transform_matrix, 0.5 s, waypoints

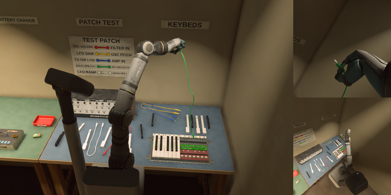R 398 -264 669, 52 -48 -71, 18 -75 64, 0, tips 16 29 91, 16 45 91, 5 38 53. Base. Camera -810 -176 1244, 81 5 -58, 6 -100 0
matrix: 0.836 0.185 0.517 0.398 0.461 -0.747 -0.479 -0.264 0.297 0.639 -0.709 0.669; gripper: 0.000; thumb: 0.016 0.029 0.091; index: 0.016 0.045 0.091; middle: 0.005 0.038 0.053
base: 0.000 0.000 0.000

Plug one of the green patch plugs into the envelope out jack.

matrix: 0.836 0.185 0.517 0.398 0.462 -0.746 -0.480 -0.263 0.296 0.640 -0.709 0.669; thumb: 0.017 0.042 0.085; index: 0.019 0.032 0.081
base: -0.022 0.145 -0.003
